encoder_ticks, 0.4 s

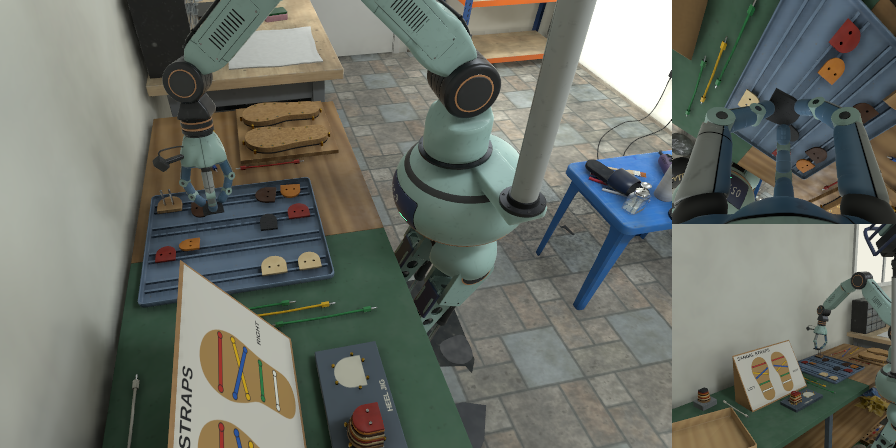R joints 3 34 95 18 47 71, 531 27 168, 2 21 -98, 7 -97 -21, 28, tips 0 -21 145, 20 11 146, -20 11 146. Torso joints 311. Base. Camera 460 800 797, -18 -70 -69, -97 24 0
2080,2432,3134,2249,2577,2856,28,0,-21,145,20,11,146,-20,11,146,311,0,0,2048

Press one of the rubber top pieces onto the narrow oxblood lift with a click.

1951,2377,3234,2208,2511,2828,13,0,-5,137,-1,-1,133,2,-1,133,311,0,0,2048
